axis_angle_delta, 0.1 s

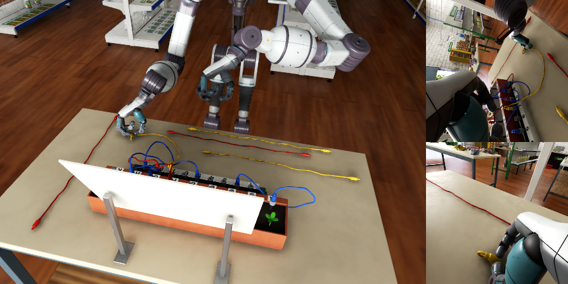R 678 -335 1, 34 15 -93, 29 -96 -4, 1, tips 24 42 134, 27 71 136, 9 55 93. L 689 23 245, 62 17 -77, -26 96 0, 12, tips 24 -35 133, 26 -81 135, 9 -54 93. Base. Camera 1590 176 861, -74 -13 -66, -20 98 4

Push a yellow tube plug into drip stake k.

right position: 0.0 0.0 -0.1; gripper: 0.0; thumb: 0.0 0.5 -0.2; index: 0.1 -0.5 -0.2; middle: 0.0 0.0 -0.3
left position: 0.0 0.0 0.0; rotation: 0.77 0.38 0.51 0.1; gripper: 1.2; thumb: 0.0 0.0 0.0; index: 0.0 0.0 0.0; middle: 0.0 0.0 0.0
base: 0.0 0.0 0.0
